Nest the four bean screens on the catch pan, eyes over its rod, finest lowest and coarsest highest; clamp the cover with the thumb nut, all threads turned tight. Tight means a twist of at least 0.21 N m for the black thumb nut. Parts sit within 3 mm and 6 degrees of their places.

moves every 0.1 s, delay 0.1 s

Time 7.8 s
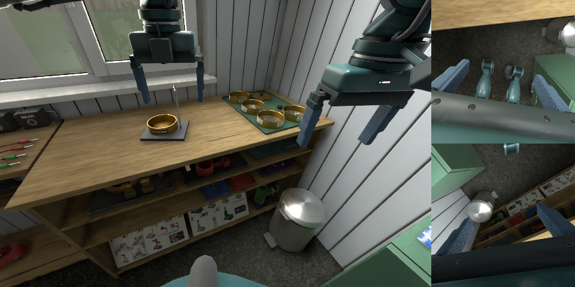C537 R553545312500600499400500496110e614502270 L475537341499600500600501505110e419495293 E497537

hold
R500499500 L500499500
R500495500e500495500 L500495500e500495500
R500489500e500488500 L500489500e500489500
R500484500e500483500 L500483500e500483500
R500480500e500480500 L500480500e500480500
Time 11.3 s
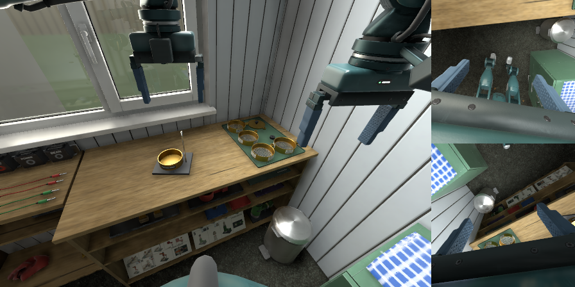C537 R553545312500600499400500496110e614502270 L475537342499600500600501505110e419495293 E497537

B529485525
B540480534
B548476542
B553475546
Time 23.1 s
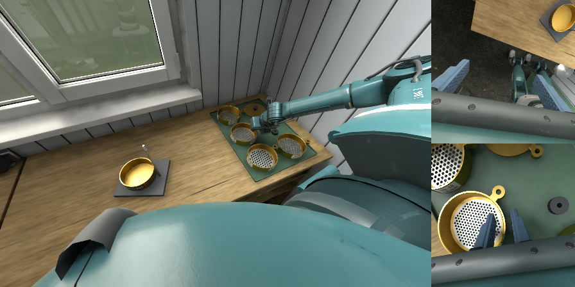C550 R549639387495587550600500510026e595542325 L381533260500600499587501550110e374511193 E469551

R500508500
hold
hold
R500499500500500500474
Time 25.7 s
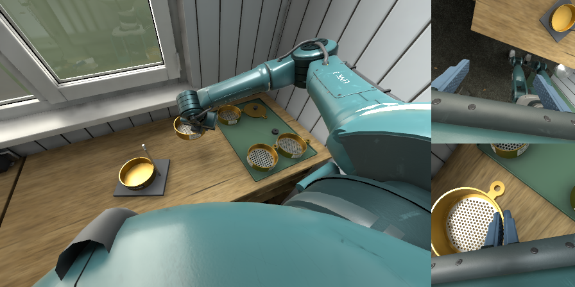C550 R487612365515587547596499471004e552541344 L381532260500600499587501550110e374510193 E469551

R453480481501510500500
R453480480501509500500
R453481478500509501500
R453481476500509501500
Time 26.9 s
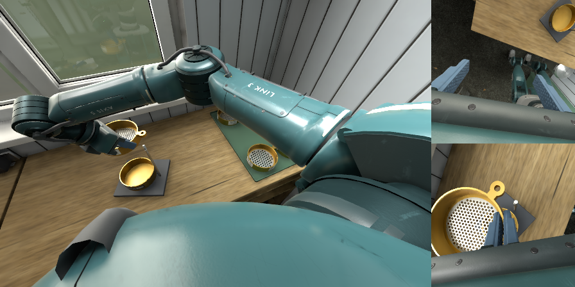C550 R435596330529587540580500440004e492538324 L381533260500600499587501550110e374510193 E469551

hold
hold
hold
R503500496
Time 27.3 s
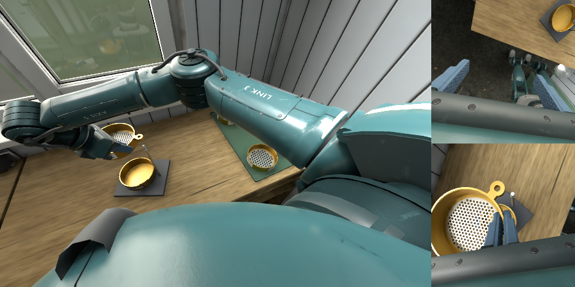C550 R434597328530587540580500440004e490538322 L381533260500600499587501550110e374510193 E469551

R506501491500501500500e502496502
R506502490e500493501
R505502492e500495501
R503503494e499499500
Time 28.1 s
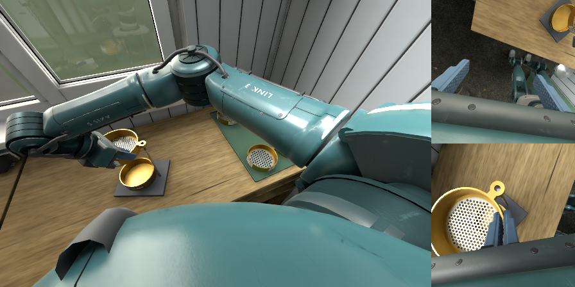C550 R437599323530587540580500440004e491537323 L381533260500600499587501550110e374511193 E469551

R500504500
R500505500
R500507500
R500511500
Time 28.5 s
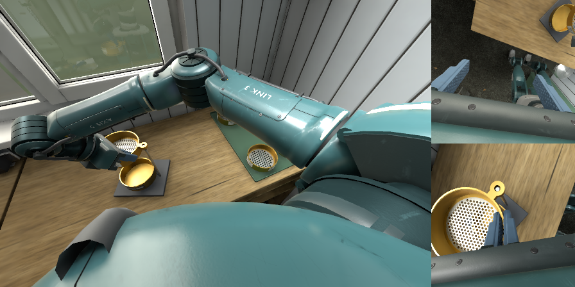C550 R437601324530587540580500440004e491538323 L381533260500600499587501550110e374511193 E469551

R499517500
R499522500
R500526500
R500533500501501501500
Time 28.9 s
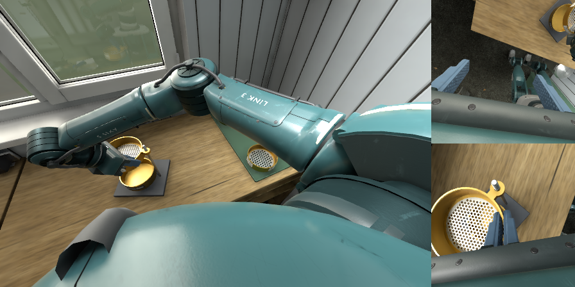C550 R437608324531587540580499440004e490542322 L381533260500600499587501550110e374511193 E469551

R500538500
R499537500
R499532500e500522493
R500523499
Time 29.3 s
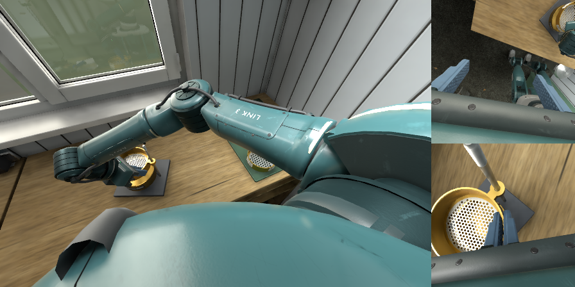C550 R437625324531586540579500439004e489551319 L381533260500600499587501550110e374511193 E469551

R500515500
R499510500
R499508500
R500505500
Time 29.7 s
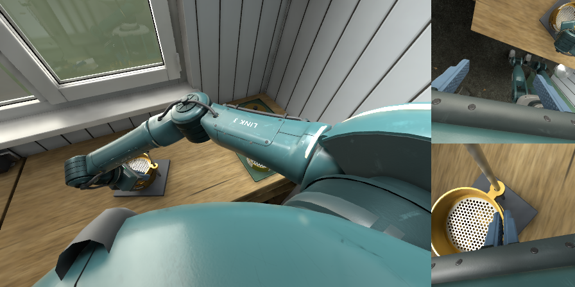C550 R437631324531586540579500439004e488556317 L381533260500600499587501550110e374511193 E469551

hold
R500501500
hold
R500502500499500500522
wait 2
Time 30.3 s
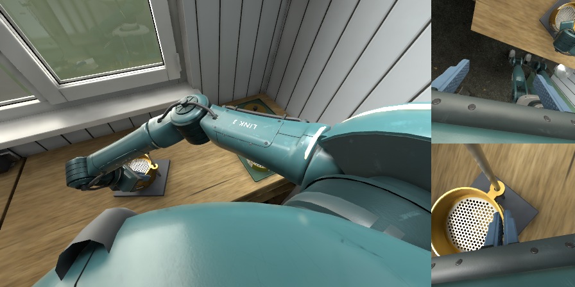C550 R437632324531586540579500439005e488557316 L381533260500600499587501550110e374511193 E469551

hold
hold
R500499500
hold
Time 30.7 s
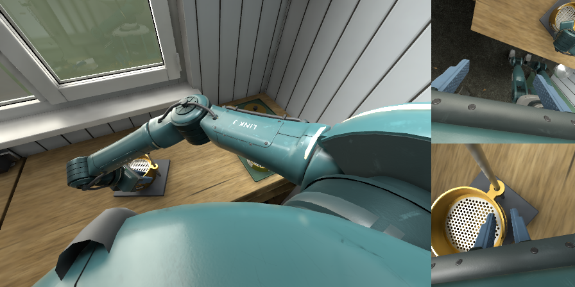C550 R437633324531587540579500439026e488557316 L381533260500600499587501550110e374511193 E469551

hold
hold
R500486500
R504473499
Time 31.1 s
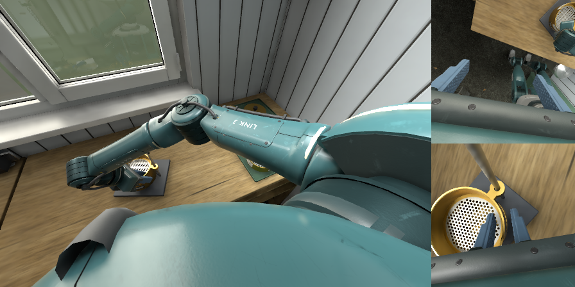C550 R437632323531587540579500439026e488557316 L381533260500600499587501550110e374511193 E469551

R522475495
R541484491
R551491491500501500500
R553494493500502499500
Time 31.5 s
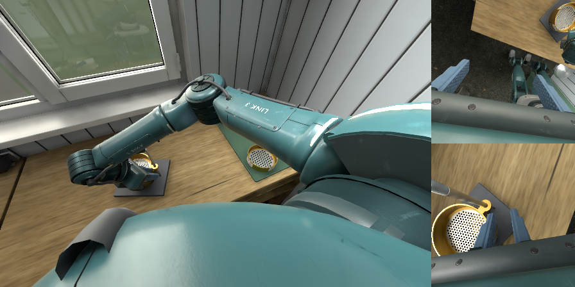C550 R448623321530587540579501439026e495551325 L381533260500600499587501550110e374511193 E469551

R554497496500502499500
R554500499
R555503504499502499500
R555504507
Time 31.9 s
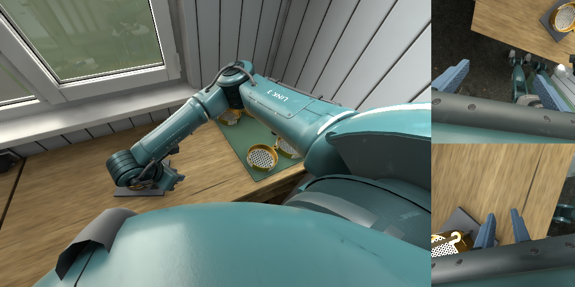C550 R471622319530587539578501438026e511549336 L381533260500600499587501550110e374511193 E469551

R554505509500502499500
R553505510500502499500
R552505512500502499500e547493510
R551504514500502500500e548491506
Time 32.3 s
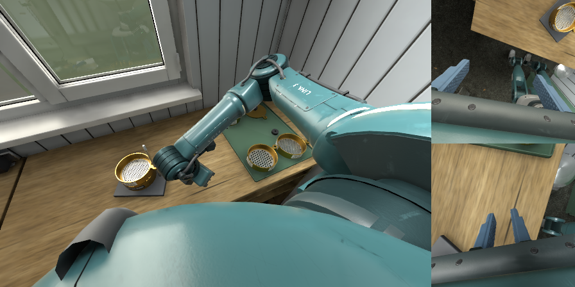C550 R494623323532587538577500436026e531548342 L381533260500600499587501550110e374511193 E469551

R551504515500502500500e552491503
R551504515500502499500e555494499
R550504516500502499500e561500493
R550504517e567505485
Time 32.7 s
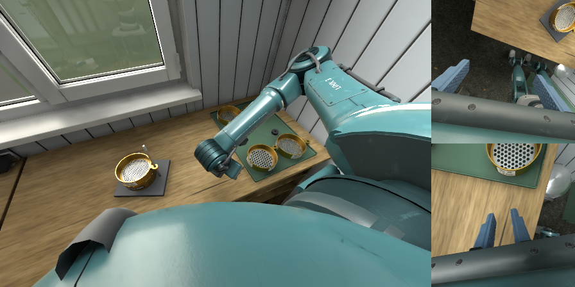C550 R516625329533587537575500434026e553545343 L381533260500600499587501550110e374511193 E469551

R551504518500501500500e567502478
R551504518500502500500
R550505518
R549504518501502500500e553497464
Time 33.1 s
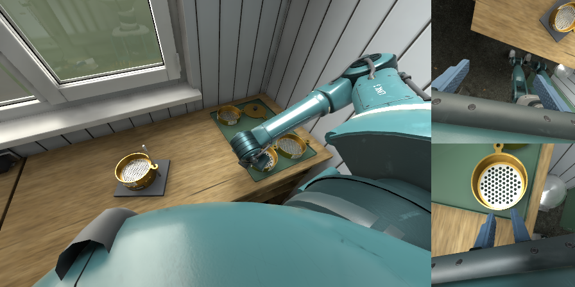C550 R538627336534587536573500432026e581545335 L381533260500600499587501550110e374511193 E469551

R550504518e549495461
R551504517
R550504518500501500500
R550504517500502500500
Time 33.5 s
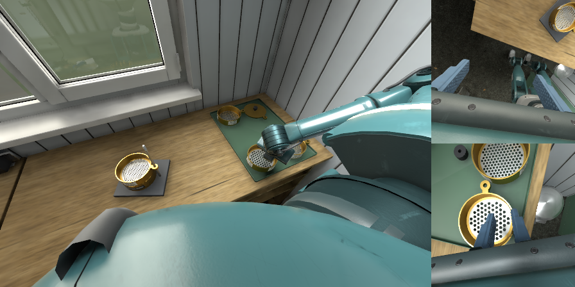C550 R560629344534587536572500431026e602542318 L381533260500600499587501550110e374511193 E469551

R550504517
R550505517
R548504517501501500500
R544503516
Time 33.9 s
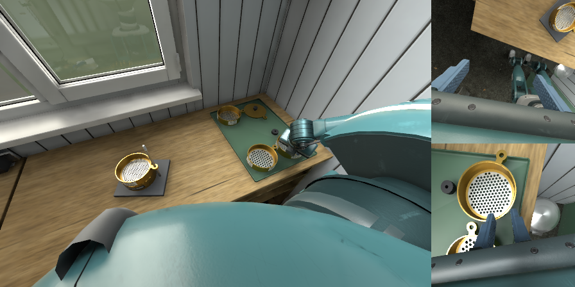C550 R582631351535587535571500430026e613538303 L381533260500600499587501550110e374511193 E469551

R535503512e507498485
R525502508e505500490
R513501504e502500495
R504500502e501500500
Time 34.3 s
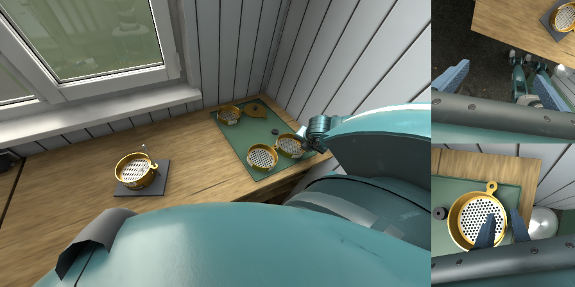C550 R596631355535587535570500429026e616536295 L381533260500600499587501550110e374511193 E469551

Re500501501
hold
R500501500
R501509500
R501518500
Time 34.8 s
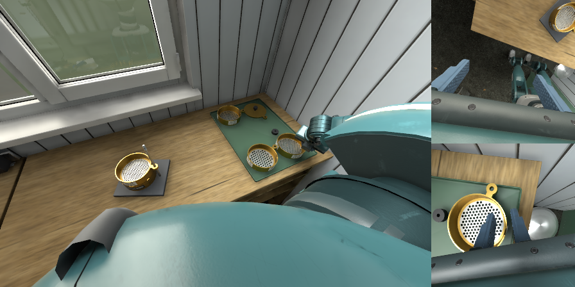C550 R596632356535587536570501429026e617536295 L381533260500600499587501550110e374510193 E469551

R501521501
R501519501
R500515500
R500511499
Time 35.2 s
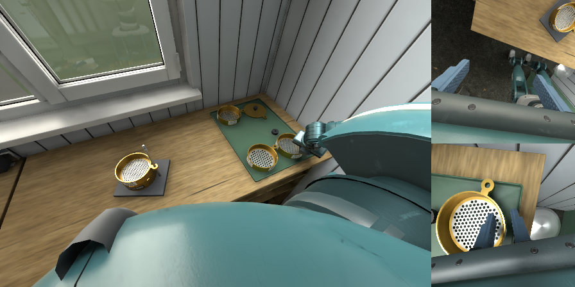C550 R596640356535587536570500429026e614538301 L381533260500600499587501550110e374510193 E469551

R500506499
hold
hold
R500500500499500499474
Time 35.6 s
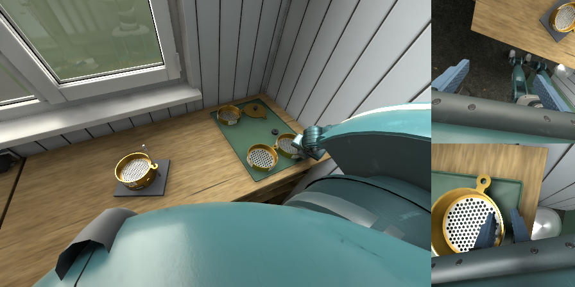C550 R596643356535587536571501429026e613539303 L381533260500600499587501550110e374510193 E469551

hold
R500500500500500500500
hold
hold
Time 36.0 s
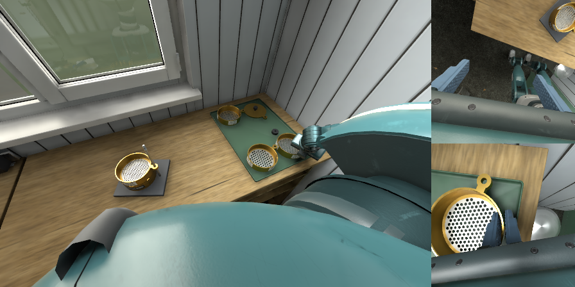C550 R596643356536587535571500429005e613539303 L381533260500600499587501550110e374510193 E469551

hold
hold
hold
R500485504
R497469507
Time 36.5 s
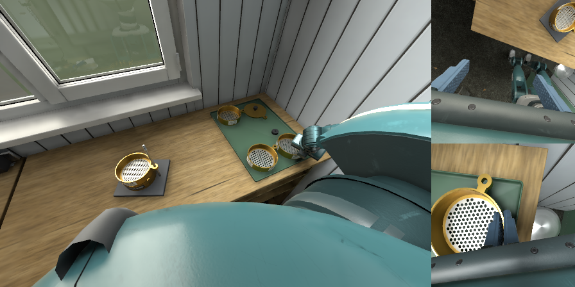C550 R596642355536587535571499429004e613539303 L381533260500600499587501550110e374510193 E469551

R487458511
R476456512501501500500
R464461509
R455470505500502500500
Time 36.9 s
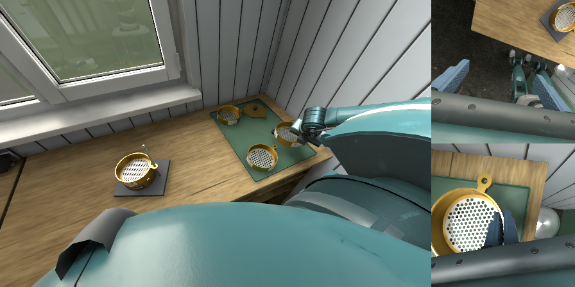C550 R589625360536587535570500428004e615537298 L381533260500600499587501550110e374510193 E469551

R450477502
R447481500500501500500
R446485498
R446488497500502500500
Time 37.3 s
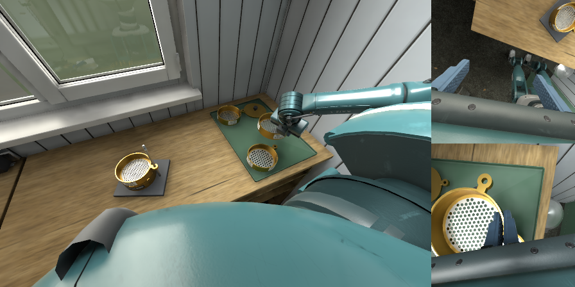C550 R568616361537587534568499427004e610539309 L381533260499600499587501550110e374510193 E469551

R446489496e466502539
R446489496501502501500
R446489496
R446490495500501500500
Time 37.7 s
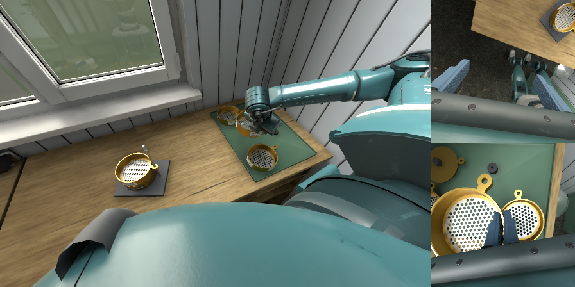C550 R544611359538586533566500425004e595540325 L381533260499600499587501550110e374511193 E469551

R445490496500502500500
R445491496e450502525
R445492495500501501500e448498521
R445491494500501501500
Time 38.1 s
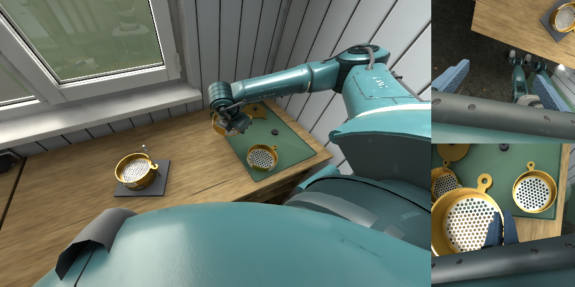C550 R521608358539586532564499424004e575542338 L381533260499600499587501550110e374511193 E469551

R445491493500502501500
R445491493501502501500
R446493492e445496504
R446493492501501500500e443490500
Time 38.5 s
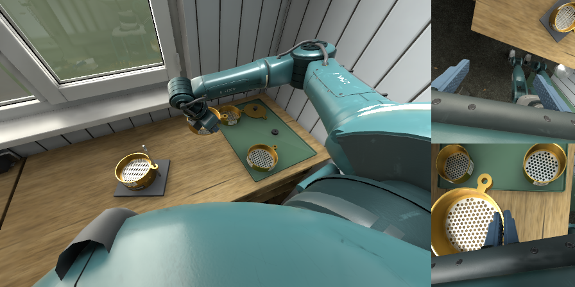C550 R497604355539587531562500422004e551542344 L381533260499600499587501550110e374511193 E469551

R445492492e444485496
R445493491500501501500e444487491
R446493489500502501500e447493487
R447493487e448497483
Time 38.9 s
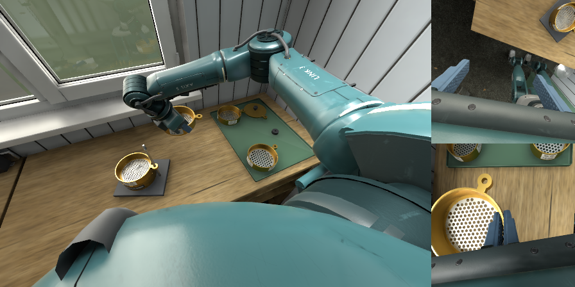C550 R473601352540587530561499420004e527537342 L381533260500600499587501550110e374511193 E469551

R448494485501501501500e448494477 Le500500499
R448494483501501501500e448493473
R450495478501501501500
R453496472
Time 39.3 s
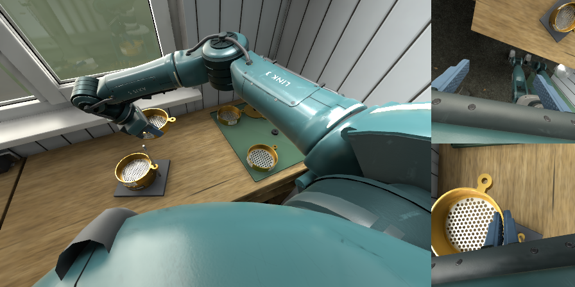C550 R450599345541586529559500419004e504535333 L381533260499600499587501550110e374511193 E469551

R461498465
R470498461500501500500
R482500465
R492501474
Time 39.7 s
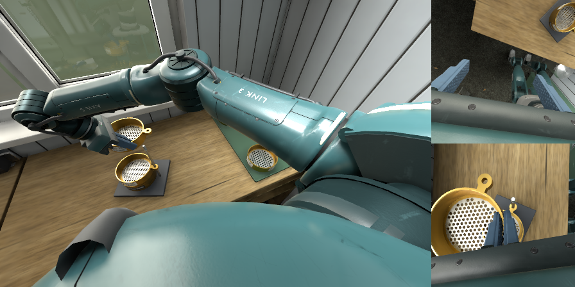C550 R435598330541587529558500418004e487537319 L381533260500600499587501550110e374511193 E469551

R498500487
hold
hold
R500500500
R500500499
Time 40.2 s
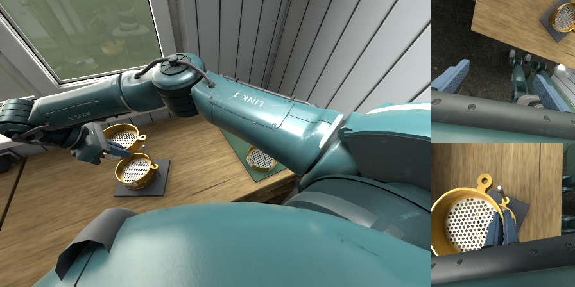C550 R433598325541587529558500418004e484538316 L381533260500600499587501550110e374511193 E469551

R501500495
R502500491
R502500489500499500500
R501500490
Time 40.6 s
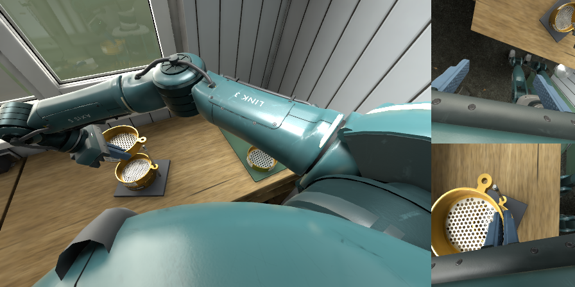C550 R434599323541587529558500418004e485538316 L381533260500600499587501550110e374511193 E469551

R501501493
R501501496
R500502499
R500502500
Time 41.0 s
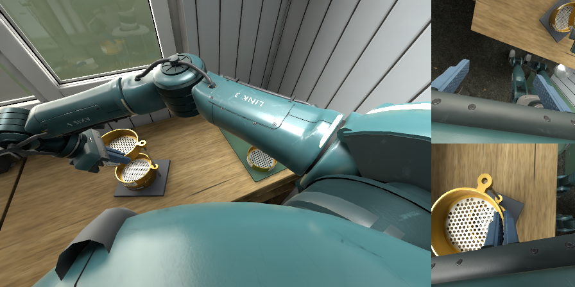C550 R434599320541587529558499419004e485538316 L381533260500600499587501550110e374511193 E469551

R500503500
R500504500
R499505500
R499507500
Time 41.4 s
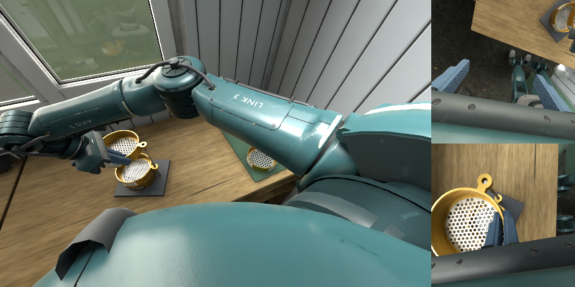C550 R434601320541587529558499419004e485539316 L381533260500600499587501550110e374511193 E469551

R500512500
R500517500
R500523500
R500527500
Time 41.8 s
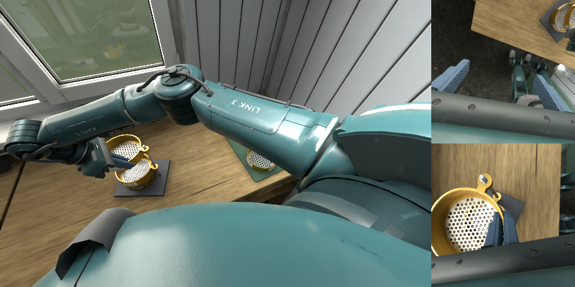C550 R434607320541587529558499419004e484542315 L381533260500600499587501550110e374511193 E469551

R500530500
R499531500
R499525500
R500516500
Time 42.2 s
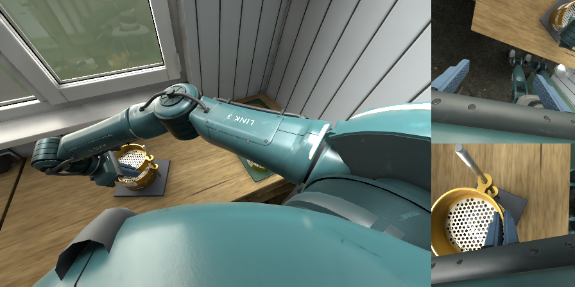C550 R434620320541586529558499419004e483549313 L381533260500600499587501550110e374511193 E469551

R500511500
R500509500
R499505500
hold
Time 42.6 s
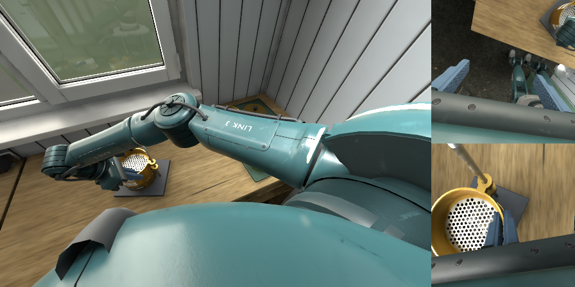C550 R434625320541586529558500419004e482553311 L381533260500600499587501550110e374511193 E469551

hold
hold
R500501500500500500521
hold
hold
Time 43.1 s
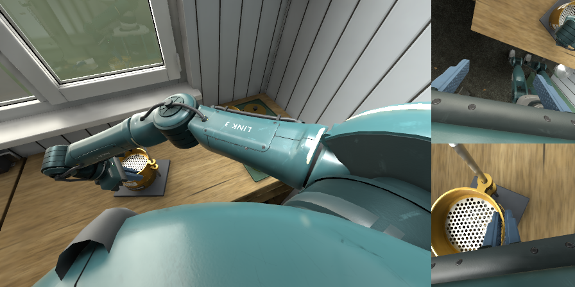C550 R434625320541586529558499419012e482553310 L381533260500600499587501550110e374511193 E469551

hold
hold
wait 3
R501485500
R505472500
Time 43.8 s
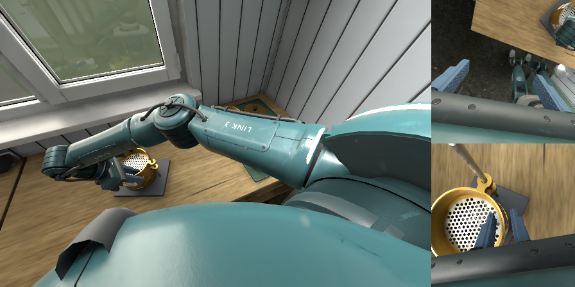C550 R434625320541586529558499419025e482553310 L381533260500600499587501550110e374511193 E469551

R520471500500498501500
R536477501499497501500
R546480508499496500500
R548481515499496500500
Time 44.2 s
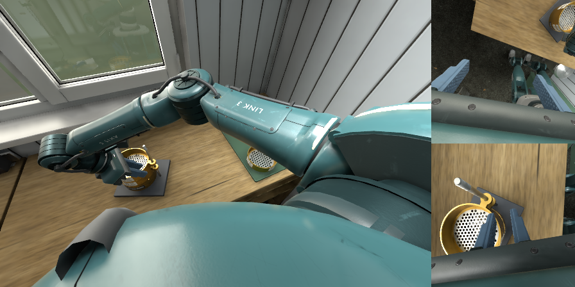C550 R442614320539587530561500420025e490545322 L381533260500600499587501550110e374511193 E469551

R546483522499495501500
R544486528499495501500
R542491533499495500500
R541495536498494500500
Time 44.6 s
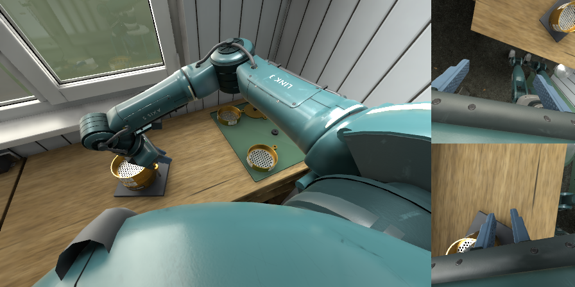C550 R462607329535588532566501425025e510538337 L381533260500600499587501550110e374511193 E469551

R538500539498494500500
R536505540499494501500
R534509541499493501500
R533511542499493501500
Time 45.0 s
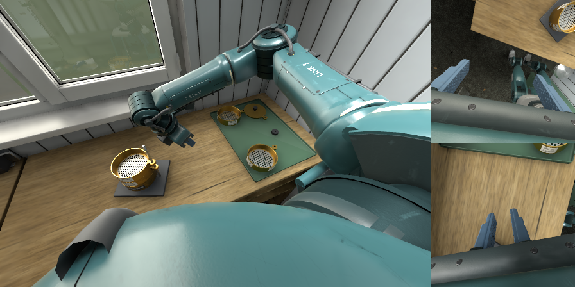C550 R479607345531589533573500431025e531535343 L381533260500600499587501550110e374511193 E469551

R532513543499493501500
R531515542499493501500
R531516542499493501500e533501498
R531516541499494501500
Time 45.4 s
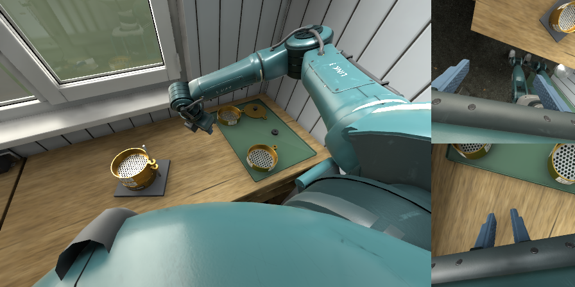C550 R492611361527590534579500439025e549536344 L381533260500600499587501550110e374511193 E469551

R531516541499494501500
R531516541499494501500
R531516541499494501500
R531516541500494501500
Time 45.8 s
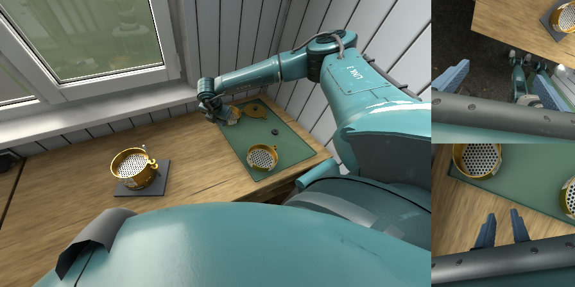C550 R507619380522592534585499447025e560538343 L381533260500600499587501550110e374510193 E469551

R532517541500494501500e512507497
R532516541499495501500e507507498
R531515540499496501500e504508498
R529515538500496501500e500511499
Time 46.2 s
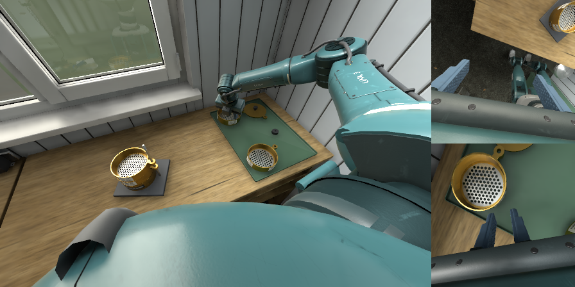C550 R521626398518592534589499455025e566540341 L381532260500600499587501550110e374510193 E469551

R524513531e496510500
R517509522
R508504512
R502502504
